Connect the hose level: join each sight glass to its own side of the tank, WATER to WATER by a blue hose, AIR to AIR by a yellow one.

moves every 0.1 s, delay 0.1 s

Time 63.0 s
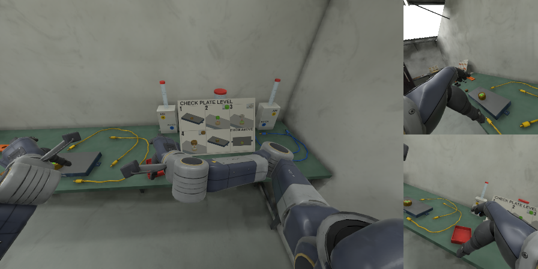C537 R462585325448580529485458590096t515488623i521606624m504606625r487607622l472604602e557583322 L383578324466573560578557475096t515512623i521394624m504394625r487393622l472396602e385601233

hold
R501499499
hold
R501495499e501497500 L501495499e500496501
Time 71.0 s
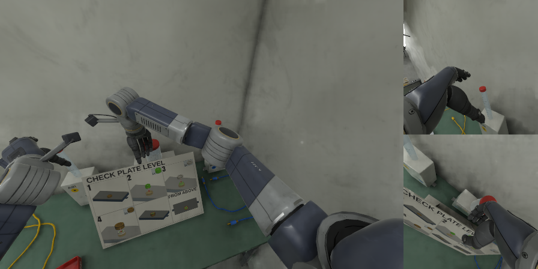C537 R441602341514591460470542586041t515519625i521574625m504576625r488576622l472578609e516565317 L383578324466573560578557475096t515512623i521394624m504394625r487393622l472396602e385601233

R502519498e501510501
R503518494e503513501
R504514493500500500500
R504509495
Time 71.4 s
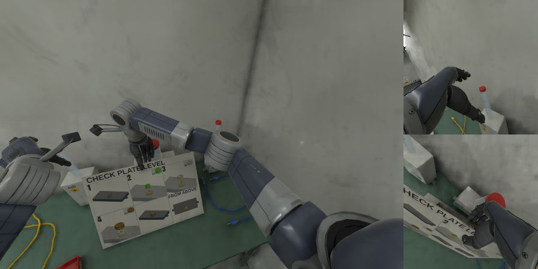C537 R442610340514591460470542586041t515519625i521574625m504576625r488576622l472578609e517569318 L383578324466573560578557475096t515512623i521394624m504394625r487393622l472396602e385601233

R502505496
R501501498
hold
Rt500505500i500497501m500496500r500496500l500497500
R502499499t500506500m500495500r500495500l500496500
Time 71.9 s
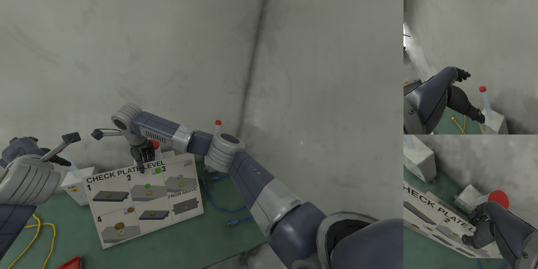C537 R442613339514591460470542586041t515519625i521574625m504576625r488576622l472578609e518571318 L383578324466573560578557475096t515512623i521394624m504394625r487393622l472396602e385601233

Ri500496500r500495500l500496500
Rt500505500i500494500m500495500r500495500l500496500
Rt500504500i500494500m500495500r500495500l500495500
Rt500504500i500494500m500495500r500495500l500495500
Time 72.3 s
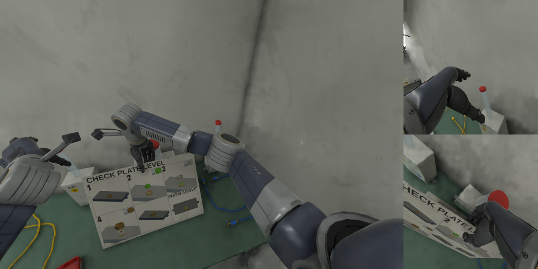C537 R442612339514591460470542586029t515525625i521570626m504570625r488570622l472573609e518571318 L383578324466573560578557475096t515512623i521394624m504394625r487393622l472396602e385601233

Rt500505500i500494500m500495500r500495500l500495500
Rt500505500i500494500m500495500r500495500l500494500
Rt500504500i500494500m500495500r500495500l500494500
Rt500505500i500494500m500495500r500495500l500494500
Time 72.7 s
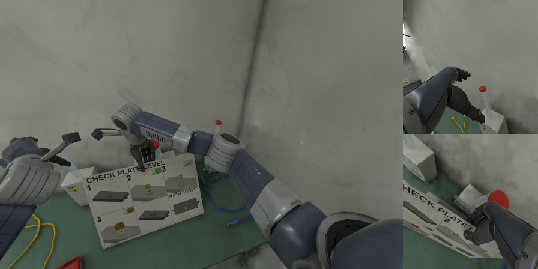C537 R442612339514591460470542586016t515531625i521562626m504563625r488563622l472566609e518571318 L383578324466573560578557475096t515512623i521394624m504394625r487393622l472396602e385601233

Rt499505500i500494500m500495500r500494500l500494500
Rt499505500i500493500m500495500r500494500l500494500
Rt500505500i500494499m500495500r500494500l500494500
Rt500501500i500496499m500495500r500495500l501495500
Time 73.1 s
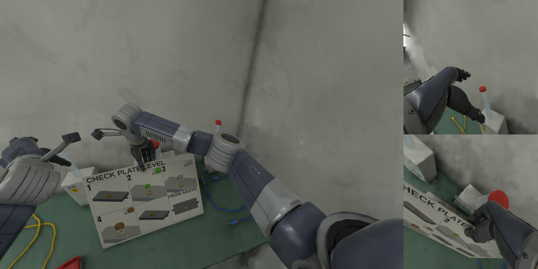C537 R442612339514591460470542586004t515536625i521554626m504557625r488556622l472558610e518571318 L383578324466573560578557475096t515512623i521394624m504394625r487393622l472396602e385601233

Rt500502499i500497499m500497500r500496500l501496500
Rt502517493i499490496m500498498r500497499l500495500
Rt504532485i498482492m500494496r501495498
Rt506541477i498477489m501492495r501494497l501497499
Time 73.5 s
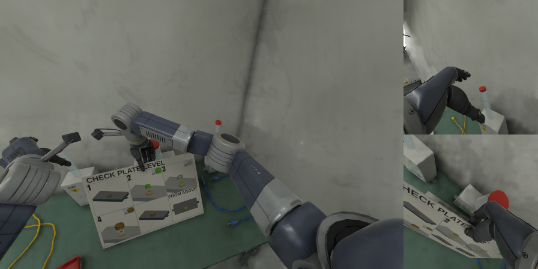C537 R442612339514591460470542586000t515537625i521551626m504552625r487552622l472552610e518571318 L383578324466573560578557475096t515512623i521394624m504394625r487393622l472396602e385601233

Rl502496498
Ri497477488r501494497l502495498
Rl502496498
hold
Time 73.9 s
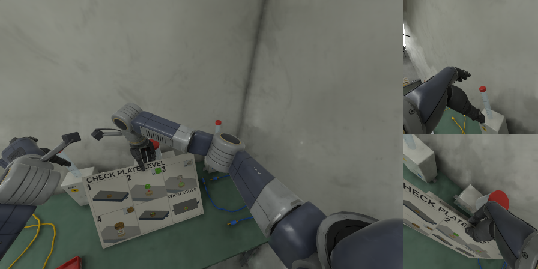C537 R442612339514591460470542585000t515539624i521550626m505551624r487551622l472551610e518571318 L383578324466573560578557475096t515512623i521394624m504394625r487393622l472396602e385601233

hold
R503497495
R505494490500499500500
R507490483500497500500
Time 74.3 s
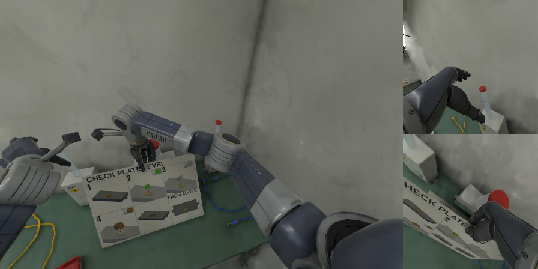C537 R443612338514591460470542585000t515539624i522551626m505551624r488551622l472551609e519571318 L383578324466573560578557475096t515512623i521394624m504394625r487393622l472396602e385601232

R508486478501497500500
R508483479501497499500
R507482481i497476487l502499500
R508486480499499500500e503495502
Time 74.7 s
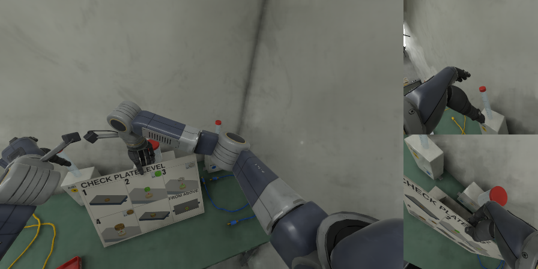C537 R445606329516591462466542584000t516539624i522551626m505551624r488550621l473549608e522571319 L383578324466573560578557475096t515512623i521394624m504394625r487393622l472396602e385601233

R509492476t504539478l499500500e505500502
R510496473e504504501
R510498471e505498502
R511498471e509489504
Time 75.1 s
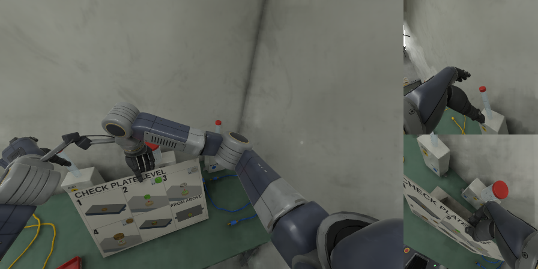C537 R449603318515591461465542584000t516540624i521552626m505551624r488550621l473549608e524572320 L383578324466573560578557475096t515512623i521394624m504394625r487393622l472396602e385601232

R511498472e508483504
R511499471500501499500e509480504
R511499471i497475487m499494497e506477502
R510498471e504482501
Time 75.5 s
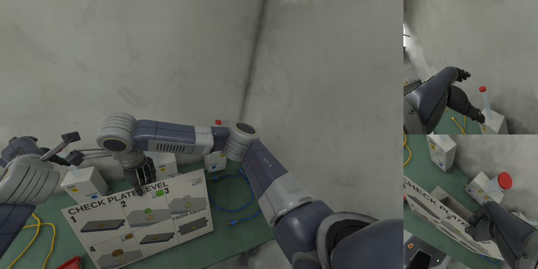C537 R453603307516591462466542584000t516540624i521552626m505551624r488550621l473549608e528564322 L383578324466573560578557475096t515512623i521394624m504394625r487393622l472396602e385601233

R511498471499500500500e501492500
R511499471e501493500
R511499472e500486499
R511498472e500486499
